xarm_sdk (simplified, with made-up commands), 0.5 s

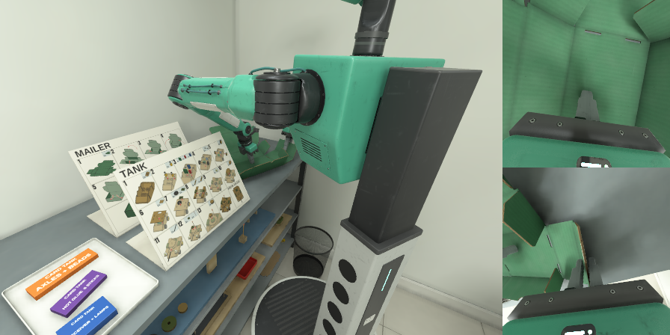R 622 -189 50, -6 26 -96, 22 -94 -27, 11. L 604 42 17, 9 -33 -94, -97 -23 -1, 0. Base. Camera -410 548 547, 80 -40 -45, -43 -90 3
right.set_servo_cartesian([621.7, -189.2, 50.3, -164.3, 0.0, 13.1])
right.set_gripper_position(88)
left.set_servo_cartesian([603.9, 41.8, 17.3, -179.1, -20.2, -77.1])
left.set_gripper_position(0)
base.move(0.0, 0.0, 0.0)

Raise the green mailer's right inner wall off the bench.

right.set_servo_cartesian([623.1, -188.6, 47.5, -164.3, 0.1, 13.1])
right.set_gripper_position(42)
left.set_servo_cartesian([601.7, 42.8, 0.5, -179.7, -19.8, -76.9])
